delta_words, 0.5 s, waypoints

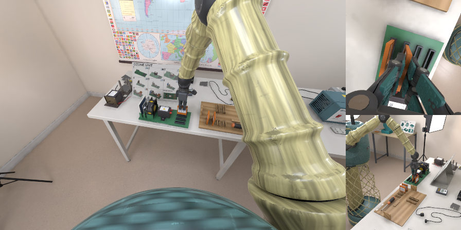R 69 620 684, 0 100 0, -23 0 -97, 7. Camera 732, 0 72 70, 100 0 0

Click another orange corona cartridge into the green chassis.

R right 1 down 11 near 1 close 7
